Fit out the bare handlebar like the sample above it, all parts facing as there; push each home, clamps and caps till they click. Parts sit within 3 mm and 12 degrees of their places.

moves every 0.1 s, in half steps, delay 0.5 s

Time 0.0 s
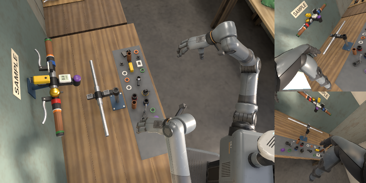C566 R575723399500600501402499520096t517487622i529606624m506607625r482607621e662740394 L524739310501600500598499479096t517513622i529394623m506393625r482393621e557725222

hold
R500496500 L500496500
R500488500e500490500 L500490500e500490500
R501478498e502478501 L500480500e500478500
R501470498e502468501 L501470498e498468499
R501462498e500462500 L501460498e500460500
R500452500e497456498 L501452498e502456501
R500450500e497454498 L500450500e502456504
R500454500e497456498 L500454500e501458503
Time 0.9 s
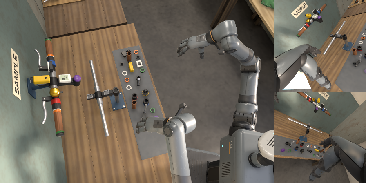C566 R575721399500600500402499520096t517487622i529606624m506607625r482607621e662739394 L524738310501600500598499479096t517513622i529394623m506393625r482393621e557724222

R500458500e498460499 L500458500e500460500
R500462500e502462501 L500462500e500462500
R500462500e502462501 L500462500e500462500
R500460500e500462500 L500460500e500460500
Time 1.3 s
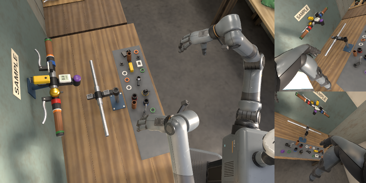C566 R575712399499600500402499520096t517487622i529606624m506607625r482607621e662731394 L524728310501600500598499479096t517513622i529394623m506393625r482393621e557715222

R501460498e500462500 L500462500e500460500
R501464498e502462501 L500464500e498462499
R500460500e500458500 L501458498e500458500
R500458500e500458500 L501458498e500458500
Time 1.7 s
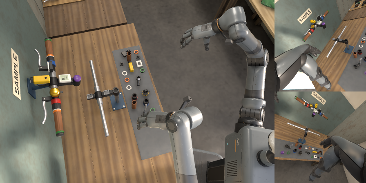C566 R575703399500600501402499520096t517487622i529606624m506607625r482607621e661721394 L524719310501600500598499479096t517513622i529394623m506393625r482393621e557706222

R500460500e500460500 L500460500e500460500
R500460500e500460500 L500460500e500460500
R500460500e500460500 L500460500e500460500
R501458498e500460500 L500460500e500460500
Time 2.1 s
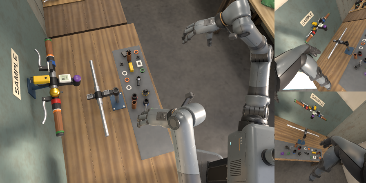C566 R575694398500600501402499520096t517487622i529606624m506607625r482607621e661713394 L524710310501600500598499479096t517513622i529394623m506393625r482393621e557697222

R501458498e500460500 L500460500e500460500
R500460500e500460500 L501460498e500460500
R500462500e502462501 L501462498e500462500
R500462500e502462501 L500462500e498462499
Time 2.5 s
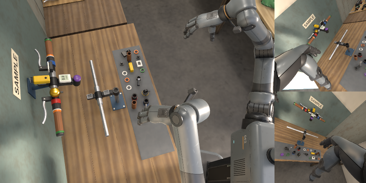C566 R575685399500600501402499520096t517487622i529606624m506607625r482607621e661703394 L524701310501600500598499479096t517513622i529394623m506393625r482393621e557688222

R500468500e506464501 L500468500e497462498
R500478500e506472501 L500476500e498470496
R501488498e502486501 L500486500e499484497
hold
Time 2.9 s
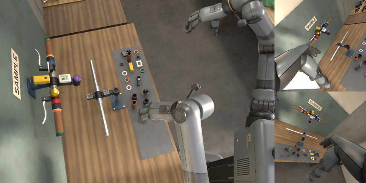C566 R575676399500600501402499520096t517487622i529606624m506607625r482607621e661694394 L524692310501600500598499479096t517513622i529394623m506393625r482393621e557679222

hold
R499498502
hold
hold
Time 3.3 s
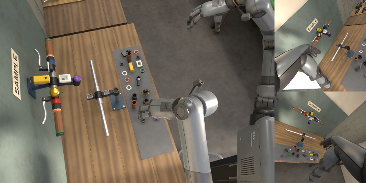C566 R575670399500600501402500520096t517487622i529606623m506607625r482607621e662687394 L524686310501600500598499479096t517513622i529394623m506393625r482393621e557671222

L503500499
L503502502503500499500
L507504508507500495500
L513506514515500490500
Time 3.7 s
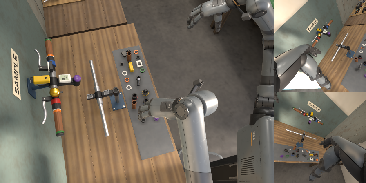C566 R575669399500600500402499520096t517487622i529606624m506607625r482607621e662686394 L524686310501600500598499479096t517513622i529394623m506393625r482393621e557671222

L519510520520498486500e495510493
L525510525524498482500e494512490
L533508530530498476500e491518488
L540506532536494470500e489524487
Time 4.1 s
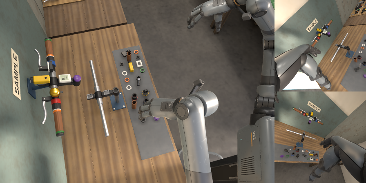C566 R575669399499600501402499520096t517487622i529606623m506607625r482607621e662686394 L525686311501600501598499479096t517513622i529394623m506393625r482393621e556671222

L545502535540492463500e488530484
L553496537544490456500e488534481
L558486535546488448500e488536481
L559476529546486439500e488540477
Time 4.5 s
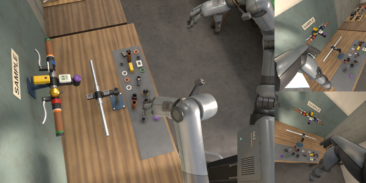C566 R575669399500600501402499520096t517487622i529606624m506607625r482607621e662686394 L530688316513598518597491479096t517513622i529394623m506393625r482393621e555673221

L559462522548482428500e489544475
L557450514546480418500e490546473
L550438505542480409500e492550474
L538426494539480398500e493554471
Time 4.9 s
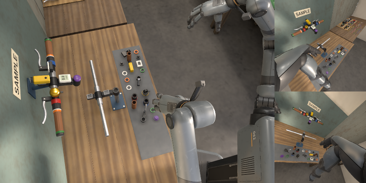C566 R575669399500600501402499520096t517487622i529606623m506607625r482607621e662686394 L542687326538579548592468479096t517513622i529394623m506393625r482393621e553680217

L522420482535480389500e496556466
L505418471530482382500e499556465
L487420458526486372500e503558463
L468426447522490365500e506562465
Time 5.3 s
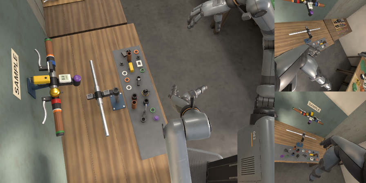C566 R575669399500600500402499520096t517487622i529606624m506607625r482607621e662686394 L555676331560528575566430473096t517513622i529394623m506393625r482393621e550689212

L450440442517496360500e510560462
L436456438515504357500e514556460
L425474437514510354500e517558462
L417494435512514353500e521560463
